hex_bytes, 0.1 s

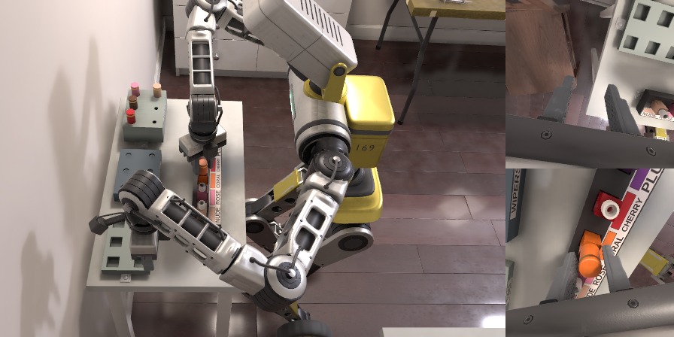R -49 1061 891, 0 100 0, 81 0 59, 31. L -136 947 557, 0 100 0, -3 0 100, 40. Base. Camera 1153, 6 76 64, 100 -8 0

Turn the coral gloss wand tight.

80080080080080059AB74800800800800800800A2C800800800
